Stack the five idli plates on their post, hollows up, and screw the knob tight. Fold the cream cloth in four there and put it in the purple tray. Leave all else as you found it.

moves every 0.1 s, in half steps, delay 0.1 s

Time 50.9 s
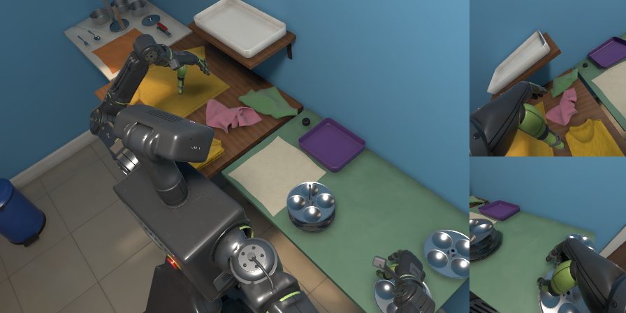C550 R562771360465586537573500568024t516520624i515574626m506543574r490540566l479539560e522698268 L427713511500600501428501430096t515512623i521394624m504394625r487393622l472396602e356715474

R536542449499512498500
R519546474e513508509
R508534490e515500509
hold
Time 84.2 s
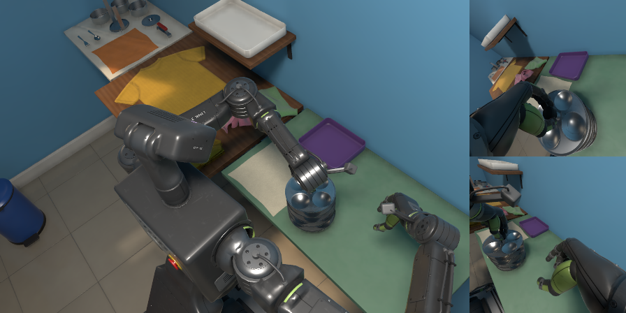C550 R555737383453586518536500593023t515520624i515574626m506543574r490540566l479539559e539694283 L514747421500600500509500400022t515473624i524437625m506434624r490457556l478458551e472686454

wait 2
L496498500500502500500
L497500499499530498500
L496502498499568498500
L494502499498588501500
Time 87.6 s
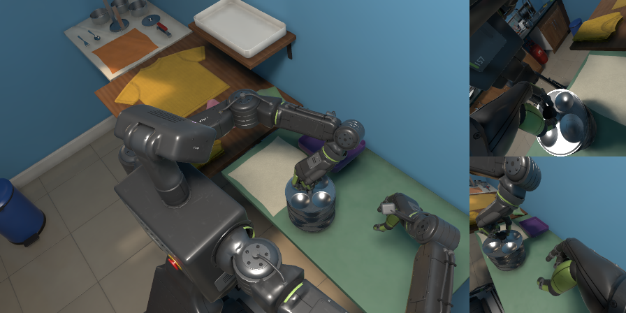C550 R555737383453586518536500593023t515520624i515574626m506543574r490540566l479539559e539694283 L513747421500600500598500520022t516473624i524437625m505435625r490457556l478458551e473697454

hold
L497496499t500486497i499506499m499507498
L498494501500498500500t501499500i500501500m499501500e504490495
L498496501500492500500t501502500i500498500m499499500e502488499
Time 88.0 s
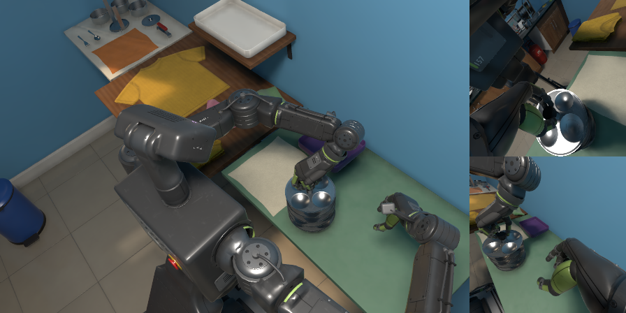C550 R555737383453586518536500593023t515520624i515574626m506543574r490540566l479539559e539693283 L513747421500600500598500520023t515473624i524437625m506434625r490457556l478458551e473696454

L497498499500478500500t501504500i500496500m500497500
L496498500502442499500t500508500i500491500m500493500r500501502l500501501
L496496500502408499500t500508500i499490500m500492500r500502504l500502504
L495500503499392498500t499504500i500493500m500495500r501503505l501503504e448512571
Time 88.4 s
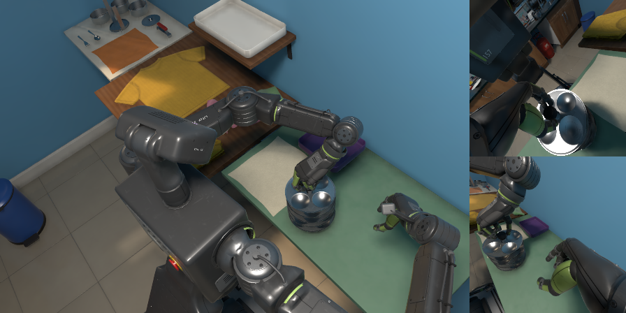C550 R555737383453586518536500593023t515520624i515574626m506543574r490540566l479539559e539694282 L514747421500600501587499549035t516479624i524430625m506428625r490458557l478459551e468697460

L494500502499386498500r500501506l501501505
L494498499500386500500e425504576
L493498497499388498500r500500504l500500503
L494498499501390497500e419488563
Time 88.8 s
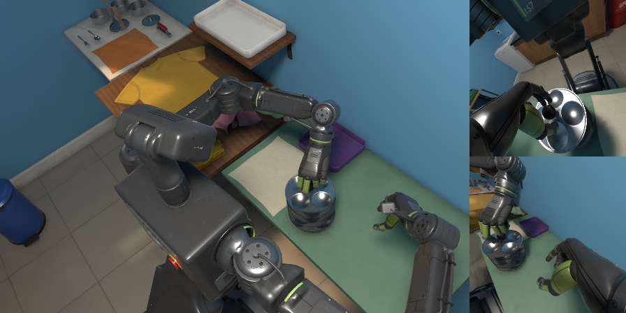C550 R555737383453586518536500593023t515520624i515574626m506543574r490540566l479539559e539693282 L513747422499600501522499598042t515482624i524425625m506425625r490459563l478460557e453698477

L494500499499392498500r500500502l500500502e429468552
L496498498499404498500e444450535
Re501504502 L496500498499418498500r500500501l501500501e462444519
L497498499501426497500
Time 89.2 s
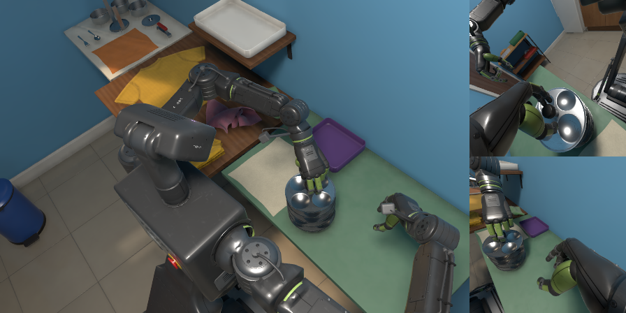C550 R555737383453586518536500593023t515520624i515574626m506543574r490540566l479539559e539693282 L513747422499600501449499586042t515481624i524425625m506425625r490459565l478461559e441687484

L496502500500430500500
L496494498499434498500
L494500499500438500500e502498499
L497498499500434500500e506552506
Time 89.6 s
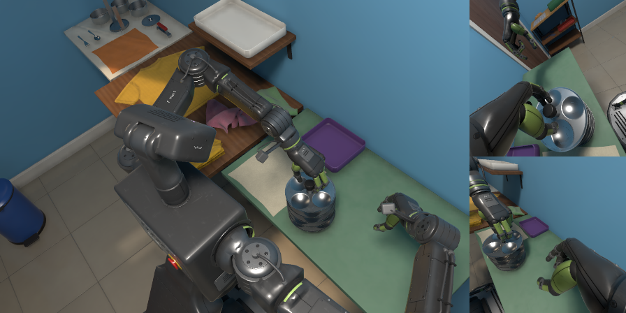C550 R555737383453586518536500593023t515520624i515574626m506543574r490540566l479539559e539694282 L513747421500600500413500550042t515481624i524425625m506425625r490460566l479461559e439680484

L498498501502418499500e522576498
L498496501502406499500
L502496499501396497500
L501496497503390498500
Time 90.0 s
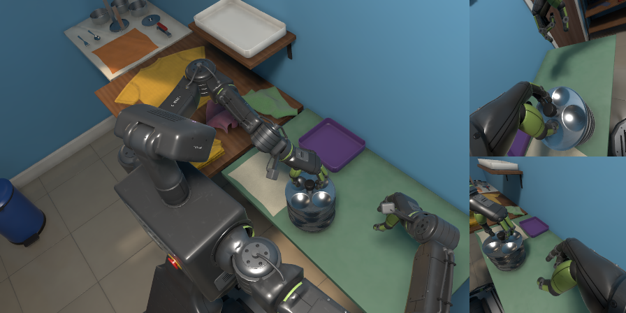C550 R555737383453586518536500593023t515520624i515574626m506543574r490540566l479539559e539694282 L513747421499600499401499489042t515481624i524425625m506425625r490460566l479461559e447690481

L499496498504388500500e590494429
L498498501503386501500e584480423
L498498501503386501500e577472416
L498496501503386501500e567490418
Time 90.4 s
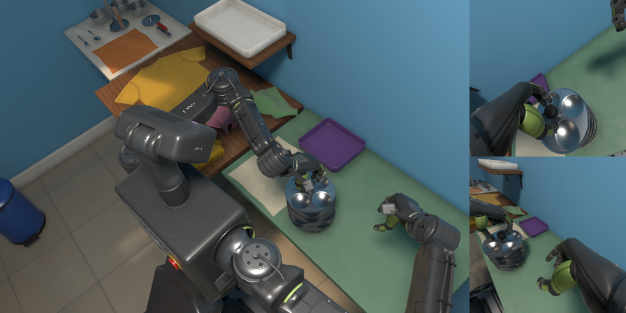C550 R555737383453586518536500593023t515520624i515574626m506543574r490540566l479539559e539694282 L513747421500600499442499418042t515481624i524425625m506425625r490460566l479461559e464688465

L497498502503388501500e552506429
L496498500501394502500e541490437
L497496499501430502500
L497498499503472501500
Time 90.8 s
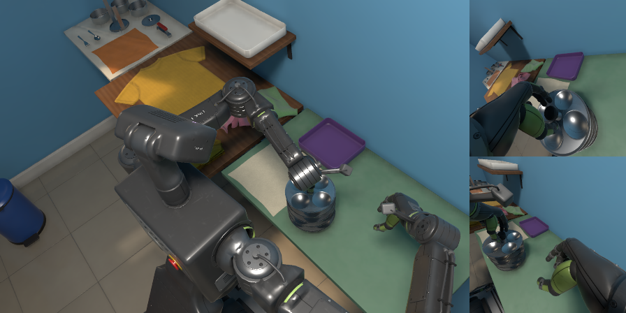C550 R555737383453586518536500593023t515520624i515574626m506543574r490540566l479539559e539694283 L514747421500600500518500402042t515481624i524425625m506425625r490460566l479461559e472687454

hold
hold
L496498500
hold
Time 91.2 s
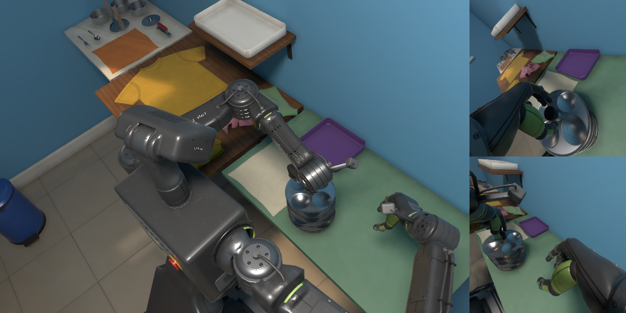C550 R555737383453586518536500593023t515520624i515574626m506543574r490540566l479539559e539694283 L513747421500600501523501403042t515481624i524425625m506425625r490460566l479461559e473687453

L499498498t500489500i500511500m500511500
L500498496t500488500i500512500m500512500
Lt500495500i499505500m500505500
Lt500502500i499503500m500502500
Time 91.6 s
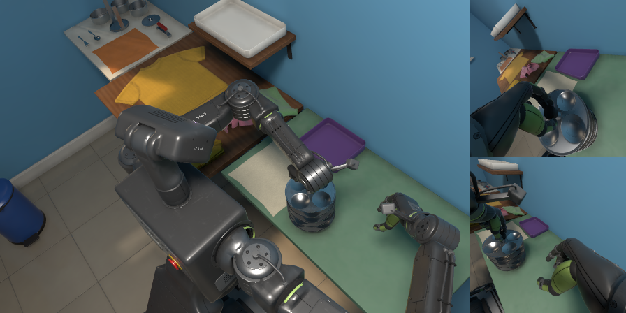C550 R555737383453586518536500593023t515520624i515574626m506543574r490540566l479539559e539694282 L514747420500600501523501403027t515475625i524433626m506433626r490460566l479461559e473687452

L497498499t501491497i499506498m500504498r500500499
L497500499t502481494i499511497m500509496r500500497l500500498
L496502498t503473491i498514496m500513495
L497504499r500500497l501500497
L497504499r500500497
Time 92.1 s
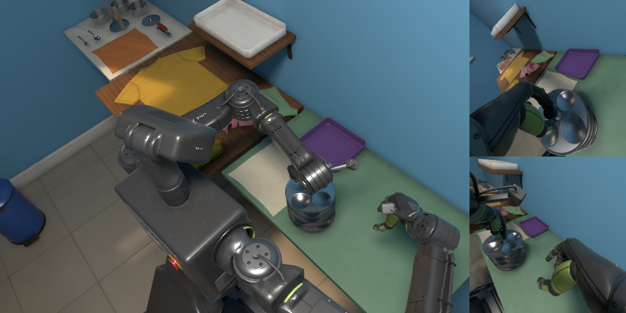C550 R555737383453586518536500593023t515520624i515574626m506543574r490540566l479539559e539694282 L514747420500600501523501403023t515473624i524434625m506435625r490460563l479461557e473687452

Lt503476492l501499498
L497504499498518501500r500500497l500500498
L497504499498556501500
L497502499497584499500r500499497l500500498
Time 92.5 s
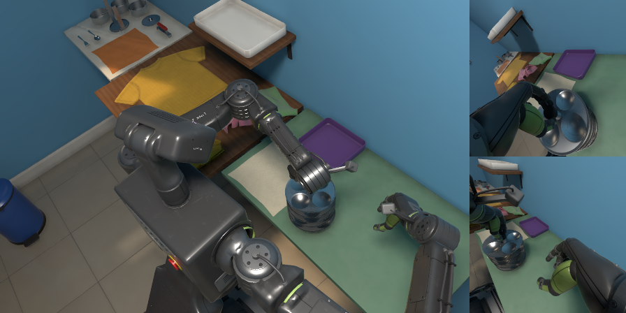C550 R555737383453586518536500593023t515520624i515574626m506543574r490540566l479539559e539694283 L514747420500600501505501400023t515473624i524434626m506435625r490460560l479460554e472686455

L496502500498594501500
L496504500498596501500
L496504498498598501500m499511496r499499498l500499498
L494504499498598501500
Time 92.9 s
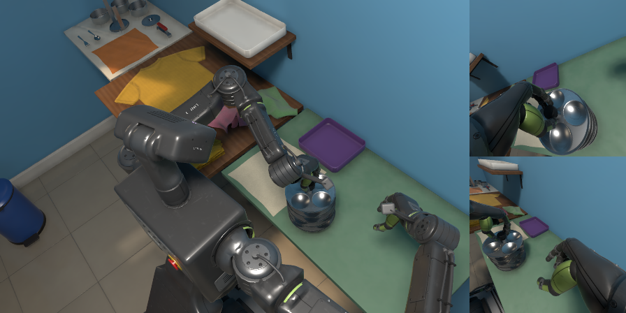C550 R555737383453586518536500593023t515520624i515574626m506543574r490540566l479539559e539694283 L514747421500600500439500421023t516473624i524434626m506435625r490459558l479460553e463681466

L494502499498598501500
L493504497498596501500t501476492r500499499l500499499
L493504497498596501500
L493504497499598503500
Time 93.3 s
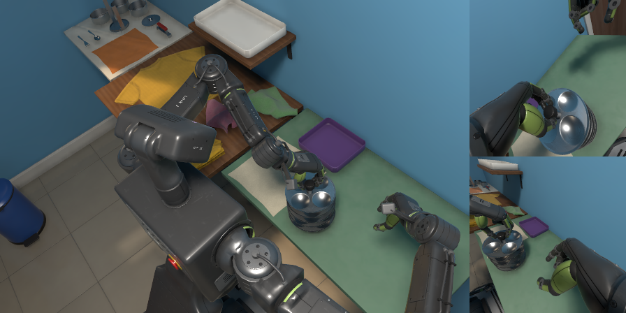C550 R555737383453586518536500593023t515520624i515574626m506543574r490540566l479539559e539694282 L514747421500600500402500481023t515473624i524434626m505435625r490458556l478458551e448681479

L492504498499598503500
L492504498497598502500
L492504498492590503500
L493504497490584506500
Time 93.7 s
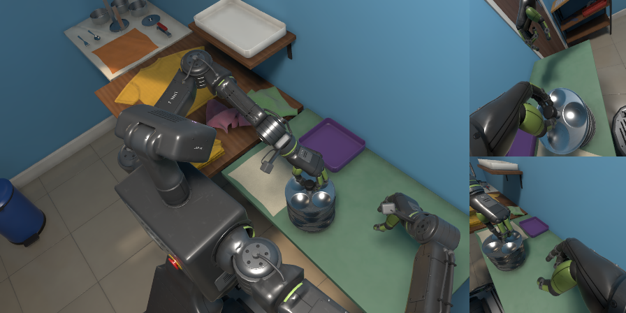C550 R555737383453586518536500593023t515520624i515574626m506543574r490540566l479539559e539694282 L514747421499600500413499549023t514473624i524434626m505435625r490458556l478458551e439681484

L493504497494590506500
L494504499501606497500
L494504499500612493500
L496504500498604497500
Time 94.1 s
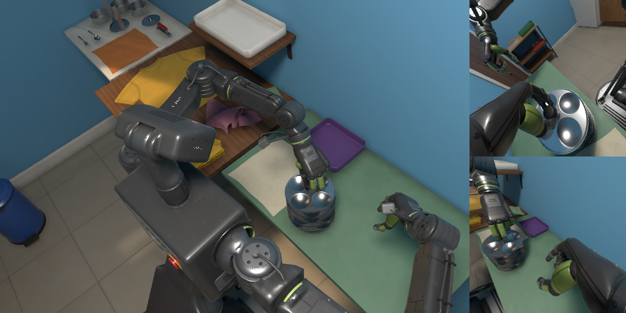C550 R555737383453586518536500593023t515520624i515574626m506543574r490540566l479539559e539694282 L514747421500600501468499595023t514473624i524434625m505435625r490458556l478458551e445694482

L497504499498598501500
L497504499501598502500
L497504499501598502500
L498504501500598500500
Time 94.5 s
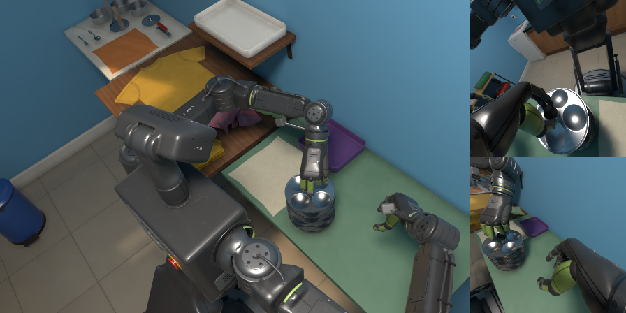C550 R555737383453586518536500593023t515520624i515574626m506543574r490540566l479539559e539694282 L514748421500600500539500592023t515473624i524434626m505435625r490458556l478458551e459699471

L498502501500598500500
L498502501501596502500
L500502500501596502500
L500502500500590500500
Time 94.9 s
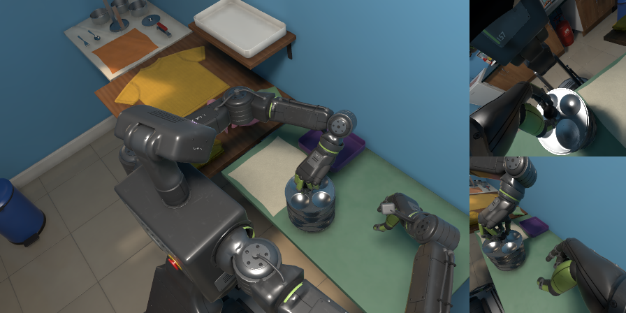C550 R555737383453586518536500593023t515520624i515574626m506543574r490540566l479539559e539694282 L514748421500600500590500543023t515473624i524434626m505435625r490458556l478458551e470699457

L498502501500556500500t501476492i498515495m500510496r500499500
hold
L498502501502504499500
hold
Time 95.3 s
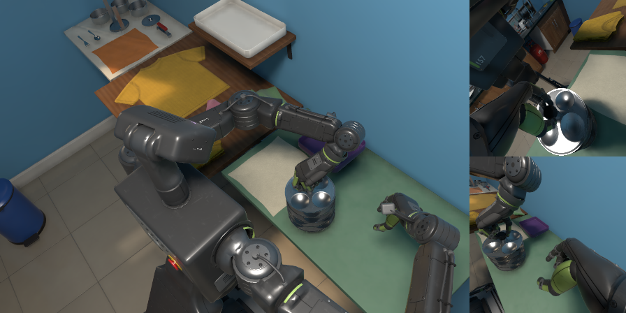C550 R555737383453586518536500593023t515520624i515574626m506543574r490540566l479539559e539694283 L514748421500600500598500520023t515473624i524434625m505435625r490457556l478458551e473697453

L497498499500500500500t500482495i499511497m500508498
L498496501t500494499i500504499m500503499
Lt500501500i500499500m500499500e504490495
L500498500502494499500t500503500i499497500m500497500
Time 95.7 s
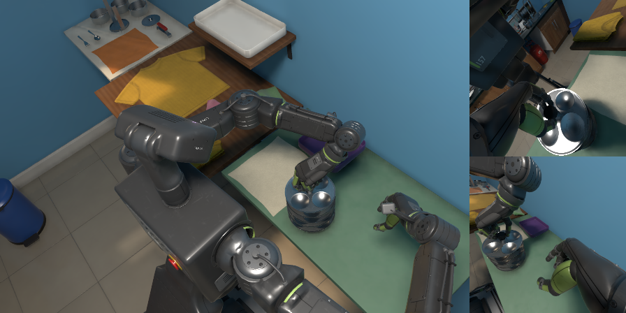C550 R555737383453586518536500593023t515520624i515574626m506543574r490540566l479539559e539694283 L514748421499600500598501520025t515474624i524433626m505434625r490457556l478458551e473696453

L498498501502480499500t500505500i499495500m500496500
L497498499501442497500t500508500i499492500m500492500r500502503l500501504e480508532
L496498500501406497500t500506500m501493500r500501503l500501503
L494498502500390500500t500503500i500497500r500502506l501502506e446512572
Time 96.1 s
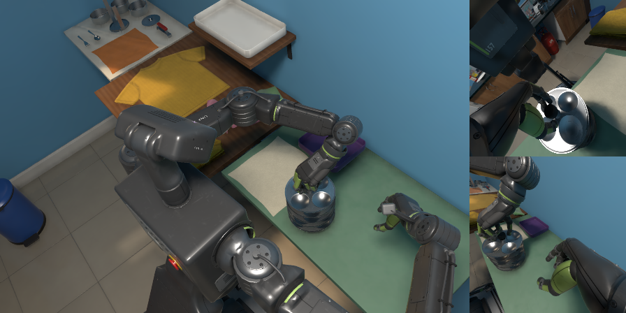C550 R555737383453586518536500593023t515520624i515574626m506543574r490540566l479539559e539694282 L514748420500600501582499557040t515481624i523425626m506426625r490458558l478459553e469697460

L494498502500388500500m501499500r500501503l500501503
L493498500499388498500l500500503e426504577
L494498499499388498500r500500502l500500502
L494498499499388498500e422484563
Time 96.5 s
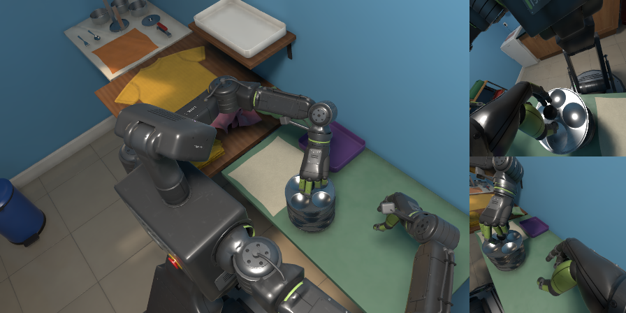C550 R555737383453586518536500593023t515520624i515574626m506543574r490540566l479539559e539693282 L514748421499600501512499599041t515481624i523425626m506425625r490459562l478460557e453698476

L496498498499392498500r500500502
L494498499499406498500r500500502l501500501e444450535
L494498499499418498500r500500502
L497498499501426497500
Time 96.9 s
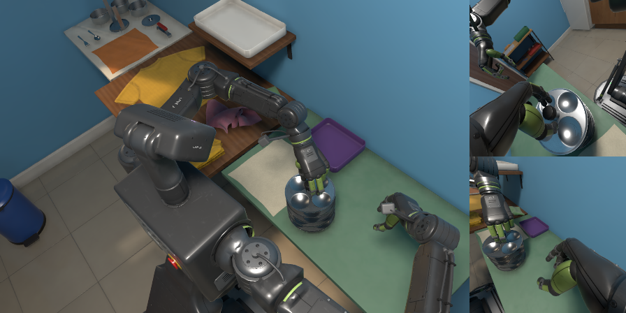C550 R555737383453586518536500593023t515520624i515574626m506543574r490540566l479539559e539693282 L513747421499600500443499582041t515481624i523425626m506425625r490459565l479460559e441688484

L497500499502432499500r500501501e489438497
L494498499500434500500r500501501l500501501e496450493
L494498499500436500500e501496497
L496496498502434499500e506550506
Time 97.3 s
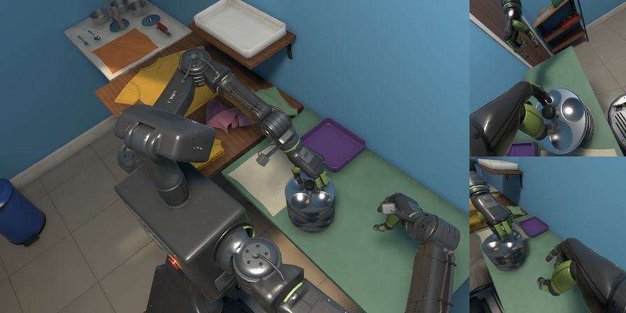C550 R555737383453586518536500593023t515520624i515574626m506543574r490540566l479539559e539694282 L513748421499600500411499545041t515481624i523425626m506425625r490460566l479461560e439680484

L500496500501420497500e521572499
L501496502501406497500
L500498500502396499500
L501496497502390499500
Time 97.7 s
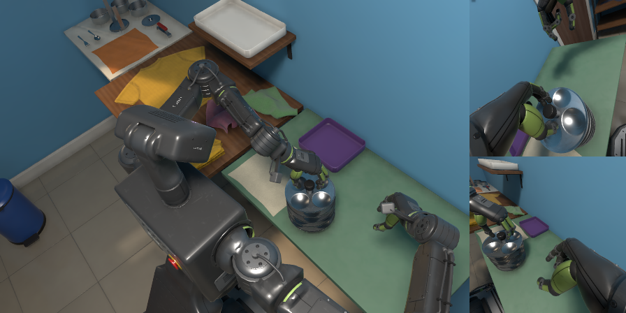C550 R555737383453586518536500593023t515520624i515574626m506543574r490540566l479539559e539694282 L513747421500600500402500480041t515481624i523425626m507425625r490460566l479461560e448690480

L499498498502386499500e589500427
L498498501503386501500e585484421
L498498501503386501500e577484416
L498496501503386501500
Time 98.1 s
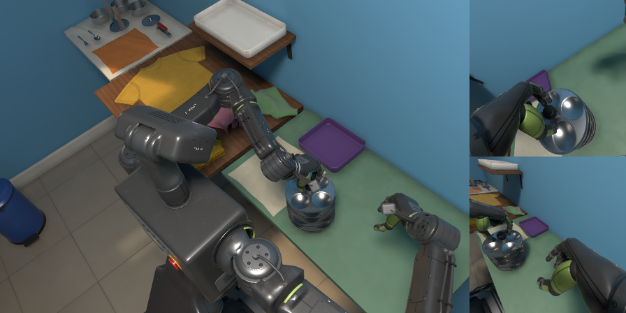C550 R555737383453586518536500593023t515520624i515574626m506543574r490540566l479539559e539694282 L514747420501600499451499413041t515481624i523425626m507425625r490460566l479461560e464689465

L496498500503388501500e553504427
L496498500501394502500e541478434
L497496499501430502500e524476456
L497496499501474502500
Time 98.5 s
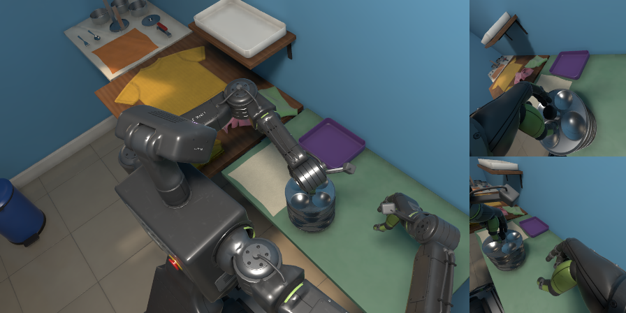C550 R555737383453586518536500593023t515520624i515574626m506543574r490540566l479539559e539694283 L514747420500600500520500402041t515481624i523425626m506425625r490460566l479461560e473687453

hold
L496500500500500500500
hold
L497498499t500496500i500506500m500505500
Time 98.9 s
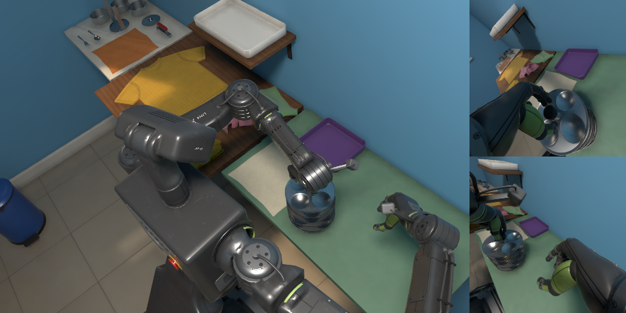C550 R555737383453586518536500593023t515520624i515574626m506543574r490540566l479539559e539694283 L514747420500600500522500403041t515481624i523425626m506425625r490460566l479461560e473687452

L496498500t500488500i500513500m500512500
L497498502t500496500i500506500m500505500
Lt500496500i500507499m500505500
Lt500498499m500503499
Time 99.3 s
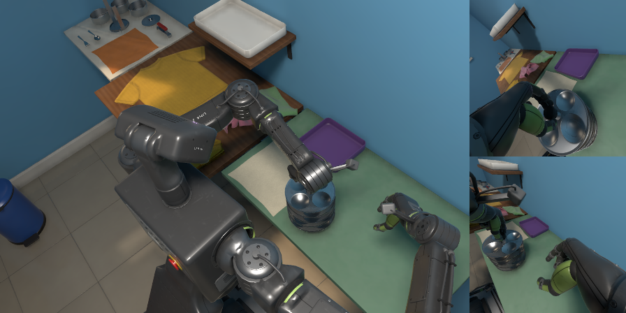C550 R555737383453586518536500593023t515520624i515574626m506543574r490540566l479539559e539694282 L514747421500600500522500403027t515475624i524434626m507432626r490460566l479461560e473687453

L497500499t501487497i499509498m499508498r500499498l500499498
L497502499t502478493i499512496m499511495r500500497l501500497
L497504499t502475492i498513496m499512495l501499497
Li498513496m500512495r500500497l501499497
Lr500500497
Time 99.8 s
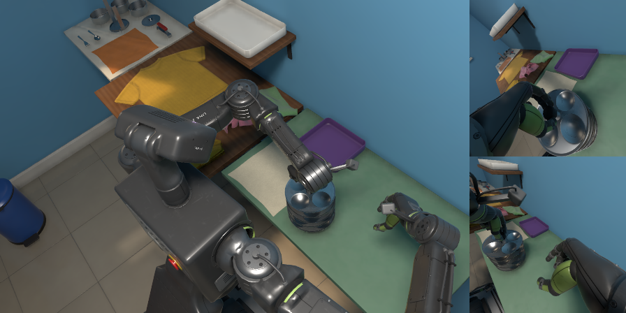C550 R555737383453586518536500593023t515520624i515574626m506543574r490540566l479539559e539694282 L514748421500600500522500403023t515473624i524436625m506434625r490460563l479461557e473687453

L496502500500504500500r500500497l500500498
L496504500500536500500r500500497l500500498
L496504500498572501500
L494502499498592501500t502476492r500499497l500499498
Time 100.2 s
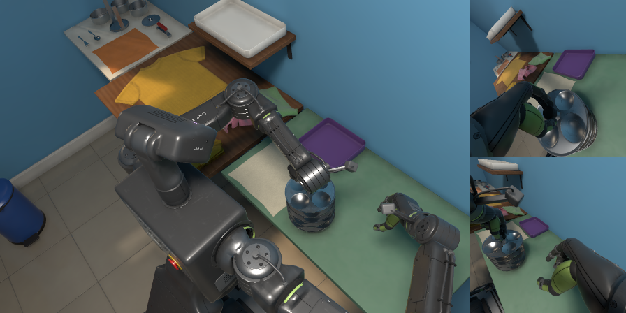C550 R555737383453586518536500593023t515520624i515574626m506543574r490540566l479539559e539694283 L514748421500600500504500400023t515473624i524436625m506434625r490460560l479460554e471685456

L493502500498596501500
L494504502498596501500
L494504502498596501500r499499499l500499498
L493502500500596500500
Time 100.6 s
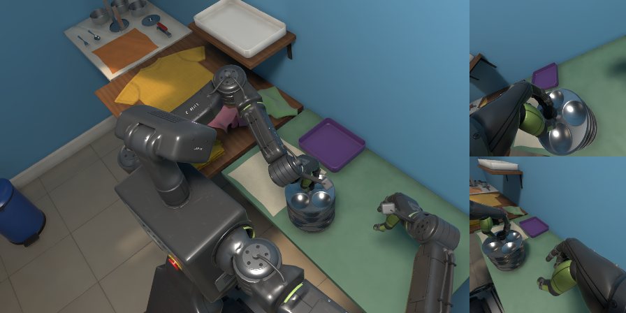C550 R555737383453586518536500593023t515520624i515574626m506543574r490540566l479539559e539694283 L514748421500600500438500422023t516473624i524436625m506435625r490459557l479459552e461681468

L493502500501598502500
L493504500499598503500t500476492r500499499
L491504501498596501500
L491504501498596501500
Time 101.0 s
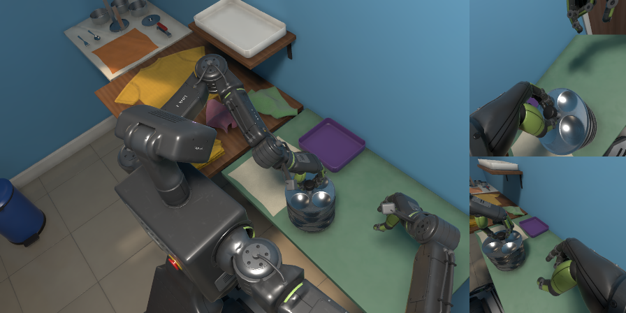C550 R555737383453586518536500593023t515520624i515574626m506543574r490540566l479539559e539694282 L514748421499600500402500482023t516473624i524436625m506434625r490458556l478458551e446681480

L491506501498598501500
L491504501495594503500
L493502500492584505500
L496502500492584505500
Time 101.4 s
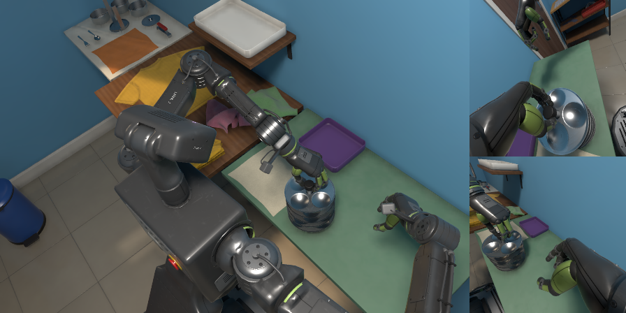C550 R555737383453586518536500593023t515520624i515574626m506543574r490540566l479539559e539694282 L513747421498600500413499550023t515473624i524436625m506434625r490458556l478458551e439681484

L497504502497600499500
L498504504501612494500
L498504504501610494500
L499504503499602498500
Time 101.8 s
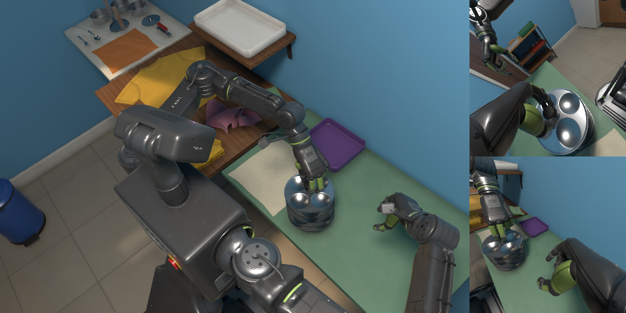C550 R555737383453586518536500593023t515520624i515574626m506543574r490540566l479539559e539694282 L513748421499600500469499595023t515473624i524436625m506434625r490458556l478458551e446696481

L499504503498598501500
L500504504500596500500
L502504503500596500500
L501504502500596500500
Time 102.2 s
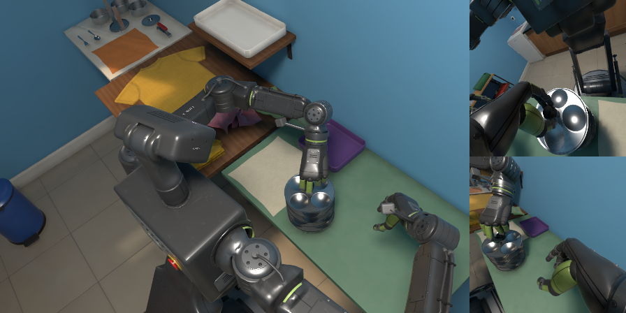C550 R555737383453586518536500593023t515520624i515574626m506543574r490540566l479539559e539694283 L513748421500600500540500592023t516473624i524436625m506434625r490458556l478458551e461700469

L501502502500596500500
L501502502500596500500
L503504501503598501500
L502502499503576501500t499477492i498514495r500499500
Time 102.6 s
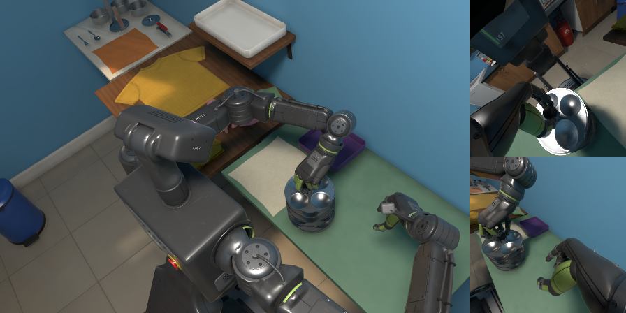C550 R555737383453586518536500593023t515520624i515574626m506543574r490540566l479539559e539694283 L513748421500600499590500543023t516473624i524435625m506434625r490458556l478458551e471699455

L500502500500536500500
L497502499500510500500
L497502499
hold
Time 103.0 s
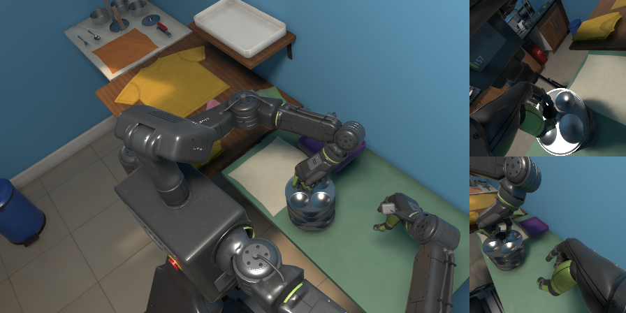C550 R555737383453586518536500593023t515520624i515574626m506543574r490540566l479539559e539694283 L514748421500600500598500519023t515473624i524436625m506434625r490457556l478458551e473697453

L497496499t500488497i499507498m500506498
Lt501500500i500500501m500501500
L499496498500496500500t500502500i500498500m500498500e502490496
L499496498500488500500t500504500i500496500m500496500
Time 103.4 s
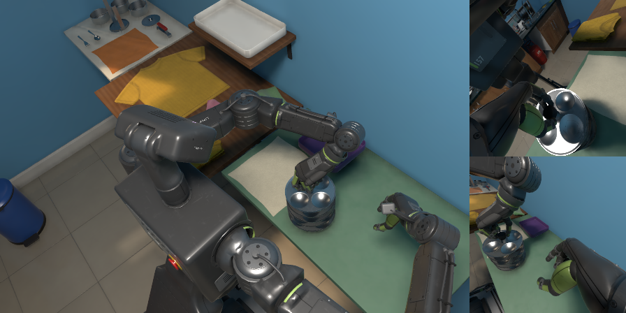C550 R555737383453586518536500593023t515520624i515574626m506543574r490540566l479539559e539694282 L514748421500600500598500519025t516474624i524435626m507433625r490457556l478458551e473696453

L497498499499462498500t499507500i500491499m500492500r500501502l500501501
L496500500501424497500i499490499m500493500r500500504l501503503
L494500502502398499500m500496500r500501504l501502505e453512565
L494498502500388500500i499498500r500503504
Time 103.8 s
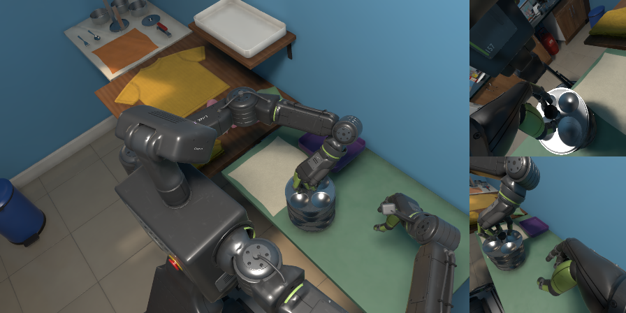C550 R555737383453586518536500593023t515520624i515574626m506543574r490540566l479539559e539694282 L514748421500600501582499557040t515480624i524425625m507425625r490458559l479460553e467698462

L494498502499386498500r500502504l500500502e433506578
L494498499499388498500r500501505l500500503
L494496499499388498500i500501500e419494567
Re501492502 L494496499501390497500r500500502l500500503
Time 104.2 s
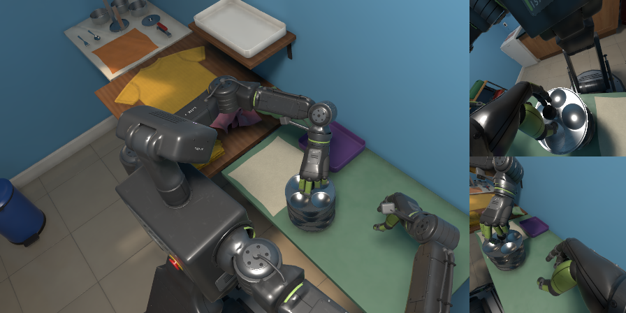C550 R555737383453586518536500593023t515520624i515574626m506543574r490540566l479539559e539694282 L514748421499600501512499599042t514481624i523424625m507425625r490460564l479461557e451698478

Re500502500 L494500499499398498500r500500501e437456542
L494502499499412498500
L497496499501424497500e471436511
L496500498500428500500
